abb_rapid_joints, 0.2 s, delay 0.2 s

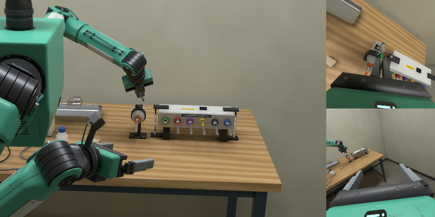R joints -28 34 56 140 -66 72 -37, 347 -357 372, 63 74 -24, 76 -65 -1, 110. L joints 83 94 -104 128 41 -92 -36, 389 591 203, 13 63 -77, 95 13 27, 9. Torso joints 769. Base. Camera 350 -1461 883, 6 94 -34, 100 -5 4
T_ROB_R: MoveAbsJ [-28.1,33.9,56.0,139.8,-66.5,72.2,-37.4], vmax, fine, tool0;
T_ROB_R: g_MoveTo 110.0;
T_ROB_L: MoveAbsJ [82.8,93.7,-103.9,127.7,41.2,-91.6,-35.8], vmax, fine, tool0;
T_ROB_L: g_MoveTo 9.1;
Set_torso [769.2];
Set_base [0.0,0.0,0.0];

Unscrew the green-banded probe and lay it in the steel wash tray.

T_ROB_R: MoveAbsJ [-28.1,33.9,55.8,139.7,-66.6,72.2,-37.4], vmax, fine, tool0;
T_ROB_L: MoveAbsJ [85.4,103.9,-109.0,122.5,41.9,-86.4,-44.9], vmax, fine, tool0;
T_ROB_L: g_MoveTo 0.0;
Set_base [-0.2,-0.1,0.0];
